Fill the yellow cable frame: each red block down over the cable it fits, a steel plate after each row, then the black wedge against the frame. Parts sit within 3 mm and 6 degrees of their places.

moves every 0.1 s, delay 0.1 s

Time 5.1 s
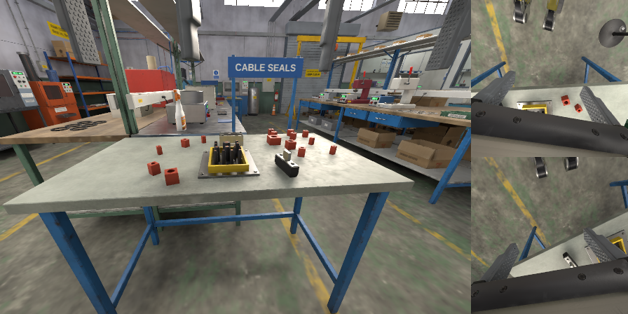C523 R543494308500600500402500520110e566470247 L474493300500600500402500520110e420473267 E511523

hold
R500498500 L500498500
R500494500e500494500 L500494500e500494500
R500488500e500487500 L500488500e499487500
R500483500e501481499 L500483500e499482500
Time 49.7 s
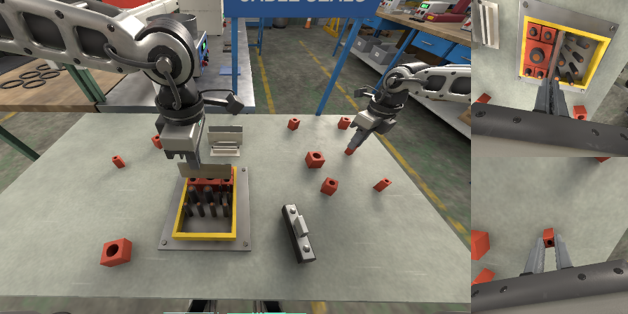C548 R597596347500600500590500543017e613520280 L477572308497600500498500400004e411499294 E500549

L500511500501499501500
L500516500
L500518500500500500500
L500516500
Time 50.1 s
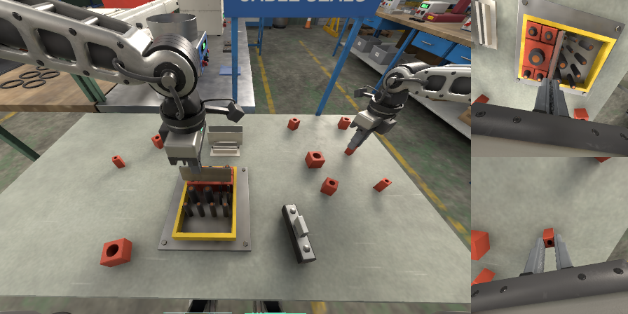C548 R597596347500600500590500543017e613520280 L477576308496600501499501400004e412500296 E500549

L500513500
L500514500500500499500
L500515501500500498500
L500514501500500498500
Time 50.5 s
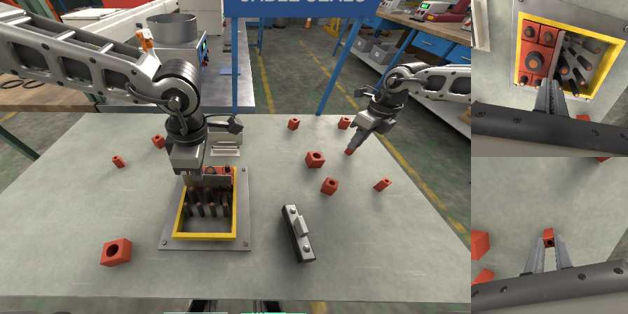C548 R597596347500600500590500543017e613520280 L477584309497600500499500400004e412505298 E500549

L500512500500500498500
L500510500
L500507500500500499500
L500504500
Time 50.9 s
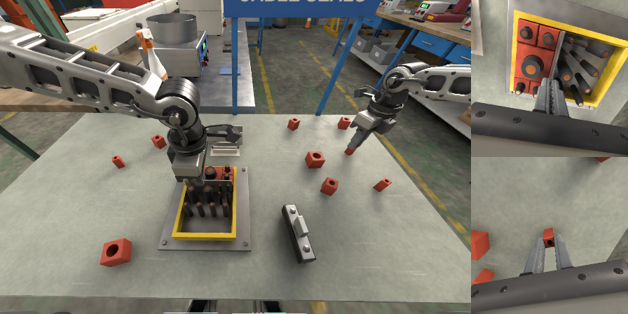C548 R597596347500600500590500543017e613520280 L477589309499600500499500400004e412507298 E500549

L500502500
L500501500
hold
hold
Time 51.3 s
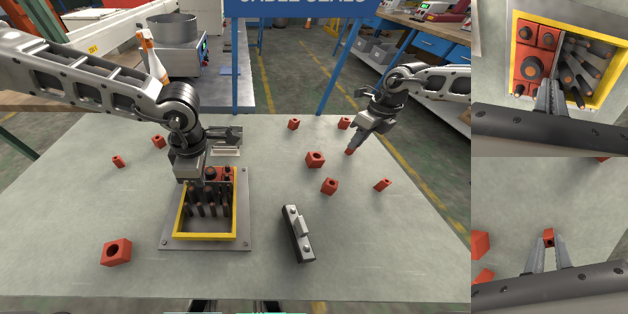C548 R597596348500600500590500543017e613520280 L477590309500600500499500400004e411508298 E500549

L500501500500500501510
L500501500500500500505
hold
hold
hold
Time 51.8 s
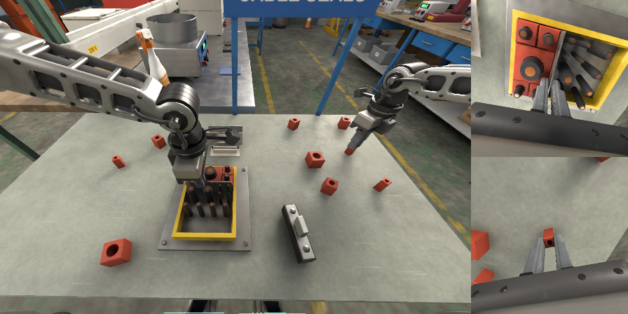C548 R597596347500600500590500543017e613520280 L477591309500600500499500400007e411509298 E500549

hold
hold
hold
hold
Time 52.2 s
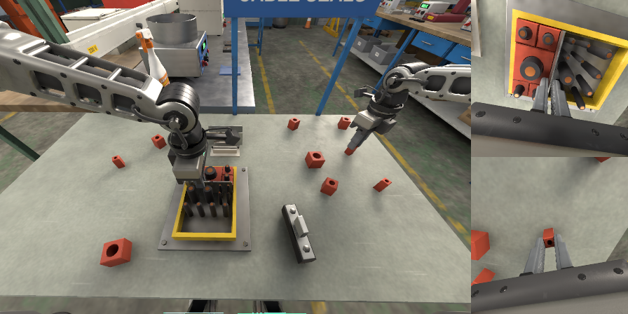C548 R597596347500600500590500543017e613520280 L477591309500600500499500400007e411508298 E500549

hold
R500487500 L500498500
R499472500 L500496500
R494457497500502500500e501480493 L500491500
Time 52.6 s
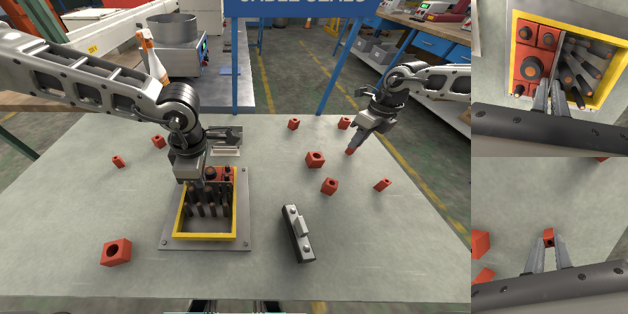C548 R597594347500600500590500543017e613519280 L477590309500600500499500400007e411508298 E500549

R487449494500505500500 L500487500
R472455488500506500500 L500483501e500487495
R458469482500506500500 L498481501500501501536e497487494
R449483479500506500500 L488485504500507501500
